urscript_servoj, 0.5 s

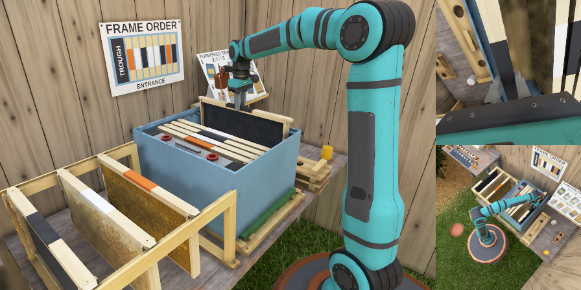R joints 30 7 97 0 75 -23, 637 -339 350, 1 0 -100, 14 99 0, 27. Base. Camera 95 644 716, 50 -75 -44, -83 -55 -1
servoj([0.5319, 0.1287, 1.7007, 0.0008, 1.3007, -0.3965])
rq_move(193)
set_base([0.000, 0.000, 0.0000])

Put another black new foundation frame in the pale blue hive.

servoj([0.5350, 0.1544, 1.7862, -0.0018, 1.1926, -0.3984])
rq_move(218)
set_base([0.000, 0.000, -0.0005])
